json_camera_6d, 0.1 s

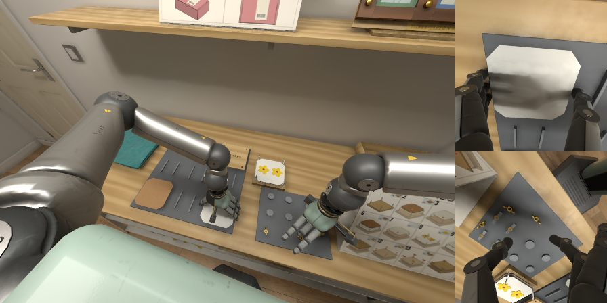R 277 251 562, 1 66 75, -81 45 -38, 63, tips 0 -41 145, 23 102 129, 0 39 147, -23 101 131. L -33 235 685, 0 65 76, -97 -19 16, 126, tips 0 80 143, 23 -78 145, 0 -78 145, -23 -78 145. Base. Head 19 49. Camera 691, 0 -66 -75
{"right": {"position": [0.277, 0.251, 0.562], "rotation": [0.589, 0.605, -0.536, -0.808, 0.452, -0.378], "gripper": 0.063, "thumb": [0.000, -0.041, 0.145], "index": [0.023, 0.102, 0.129], "middle": [0.000, 0.039, 0.147], "ring": [-0.023, 0.101, 0.131]}, "left": {"position": [-0.033, 0.235, 0.685], "rotation": [-0.250, 0.733, -0.632, -0.968, -0.188, 0.165], "gripper": 0.126, "thumb": [0.000, 0.080, 0.143], "index": [0.023, -0.078, 0.145], "middle": [0.000, -0.078, 0.145], "ring": [-0.023, -0.078, 0.145]}, "base": [0.000, 0.000, 0.000], "head": [0.329, 0.850]}

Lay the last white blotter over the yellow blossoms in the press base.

{"right": {"position": [0.277, 0.251, 0.562], "rotation": [0.589, 0.605, -0.536, -0.808, 0.452, -0.378], "gripper": 0.063, "thumb": [0.000, -0.042, 0.145], "index": [0.023, 0.102, 0.130], "middle": [0.000, 0.039, 0.147], "ring": [-0.023, 0.104, 0.128]}, "left": {"position": [-0.033, 0.235, 0.685], "rotation": [-0.250, 0.733, -0.632, -0.968, -0.186, 0.167], "gripper": 0.121, "thumb": [0.000, 0.074, 0.145], "index": [0.023, -0.075, 0.146], "middle": [0.000, -0.072, 0.147], "ring": [-0.023, -0.075, 0.146]}, "base": [0.000, 0.000, 0.000], "head": [0.328, 0.850]}
